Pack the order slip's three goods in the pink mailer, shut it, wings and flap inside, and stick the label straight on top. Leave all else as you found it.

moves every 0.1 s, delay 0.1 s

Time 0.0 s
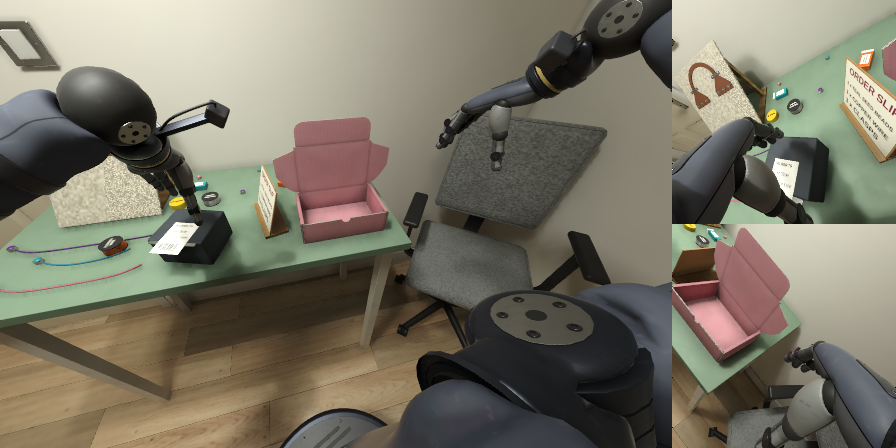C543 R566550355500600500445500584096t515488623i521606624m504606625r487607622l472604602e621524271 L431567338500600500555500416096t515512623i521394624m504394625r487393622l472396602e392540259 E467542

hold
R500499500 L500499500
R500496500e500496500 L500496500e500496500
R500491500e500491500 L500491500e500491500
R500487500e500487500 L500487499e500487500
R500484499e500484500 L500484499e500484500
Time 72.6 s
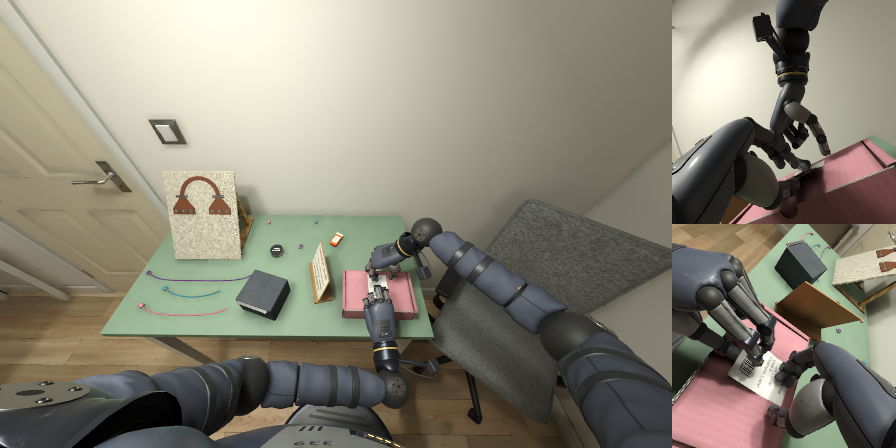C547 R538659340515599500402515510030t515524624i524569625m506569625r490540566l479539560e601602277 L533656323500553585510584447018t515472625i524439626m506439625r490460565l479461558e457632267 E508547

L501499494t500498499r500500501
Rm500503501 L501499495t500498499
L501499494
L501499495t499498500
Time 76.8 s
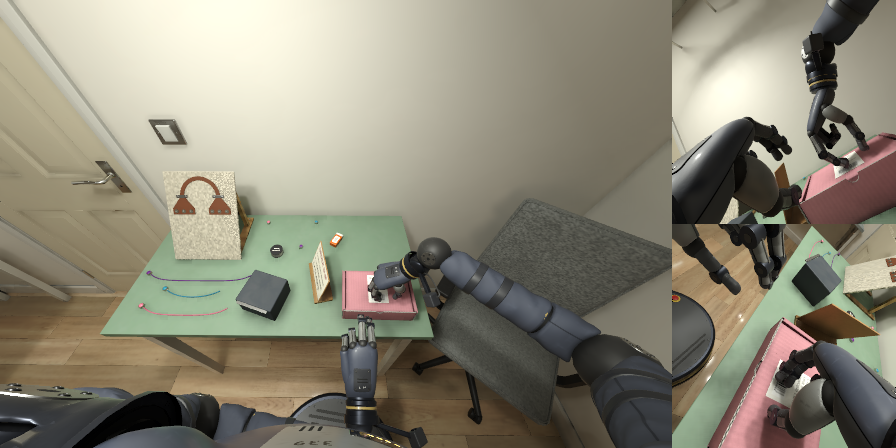C547 R538659324516599500402516510030t515524624i524569625m506569626r490540566l479539560e609603268 L518646296503553585499585447040t515481624i524426625m506426625r490460566l479461560e436635253 E508547

R500504500
Ri500501501
Rm501503500
hold
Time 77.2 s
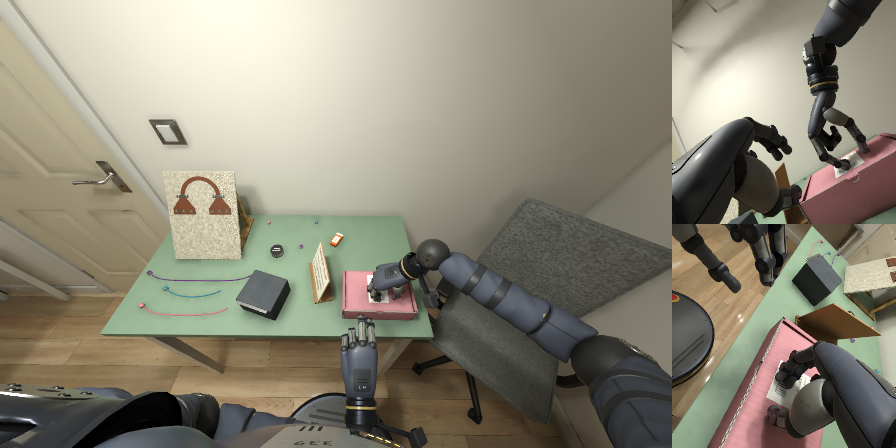C547 R538660324515599500402515510029t515524624i524568625m506567625r490540566l479539560e609603268 L518646296503553585499585447040t515481624i524426625m506426625r490460566l479461560e436635253 E508547

R502501500t500496500i500507501m501508500
R502491500t500488501i500518501m500517501
R503479500t500489500i499519500m500517500
R509467498501504502500i500509499m500507500
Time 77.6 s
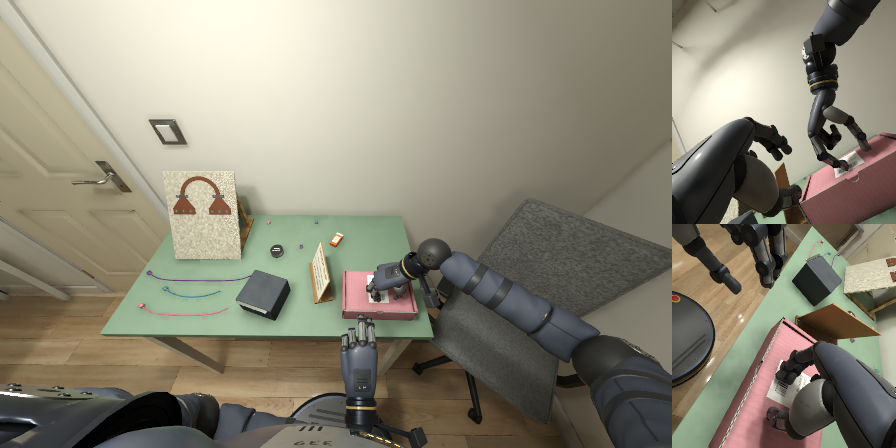C547 R538658324515599500402515510042t515519624i524576626m507577625r490540566l479539560e609603268 L518646296503553585499585447040t515481624i524426625m506426625r490460566l479461560e436635253 E508547

R518463495501509505500t500497500i500499500m500499500
R530467491501511506500m500496500
R537473490501511506500i500497500
R540479490501512506500
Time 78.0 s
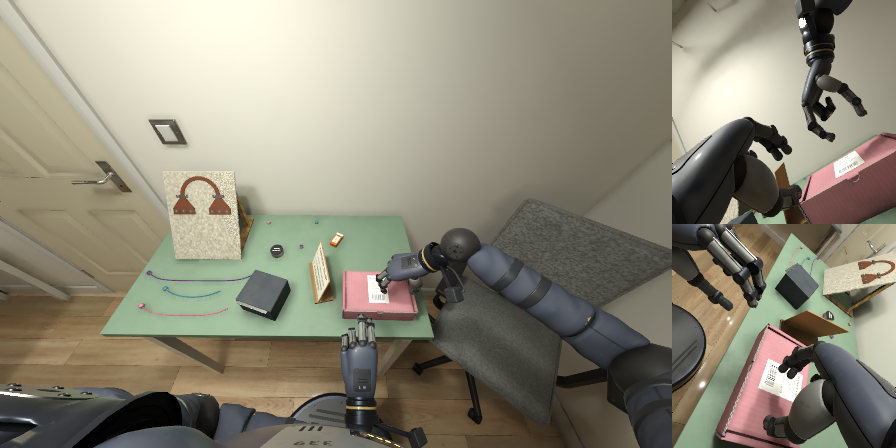C547 R546643322510600500403509521056t515512624i523583626m507583625r490540566l479539560e619597261 L518646296503553585499585447040t515481624i524426625m506426625r490460566l479461560e436635252 E508547

R540484491500512506500
R533489493500509504500
R523492496500507503500
R512496498
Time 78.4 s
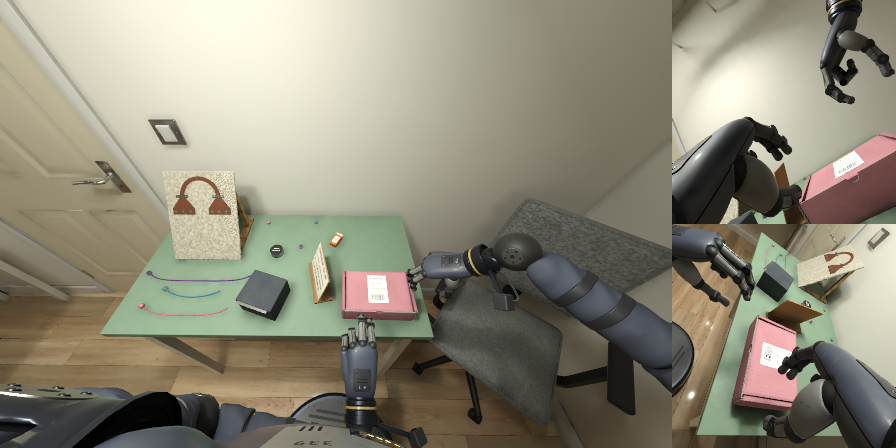C547 R562636318501600500407501537055t515512625i523581625m507582625r490540566l479539560e630588247 L518646296503553585499585447040t515481624i524426625m506426625r490460566l479461560e436635253 E508547

hold
hold
hold
hold
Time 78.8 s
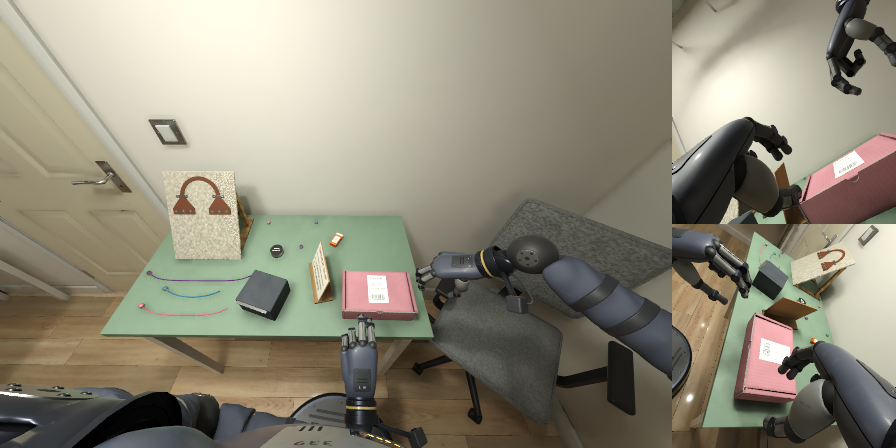C547 R565635317500600500408500540055t515512625i523581625m507582625r490540566l479539560e631586244 L518646296503553585499585447040t515481624i524426625m506426625r490460566l479461560e436635252 E508547

hold
hold
hold
hold
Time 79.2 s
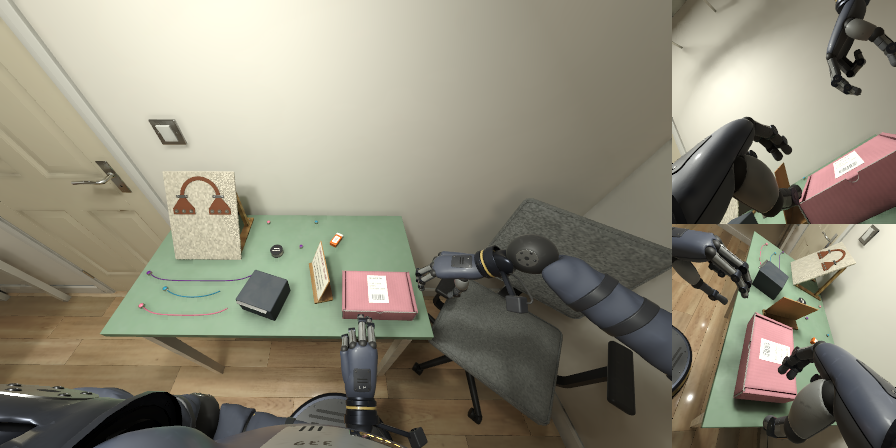C547 R565635317500600500408500540055t515512625i523581625m507582625r490540566l479539560e631586244 L518646296503553585499585447040t515481624i524426625m506426625r490460566l479461560e436635253 E508547

hold
hold
hold
hold
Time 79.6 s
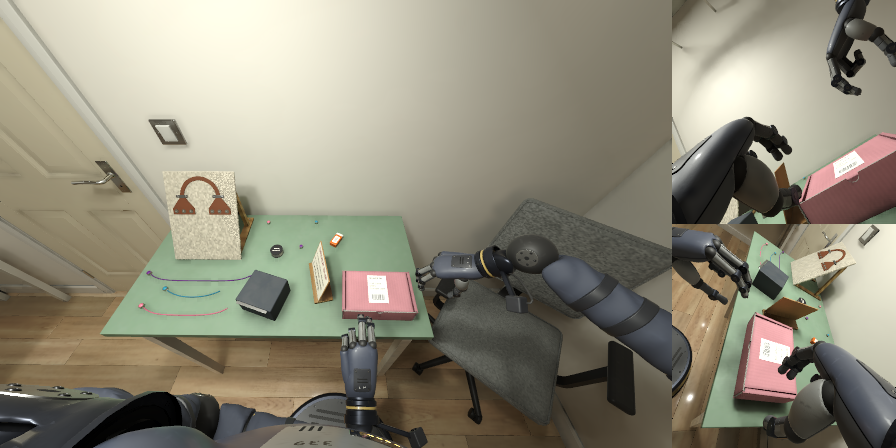C547 R565635317500600500408500540055t515512625i523581625m507582625r490540566l479539560e631586244 L518646296503553585499585447040t515481624i524426625m506426625r490460566l479461560e436635252 E508547

done
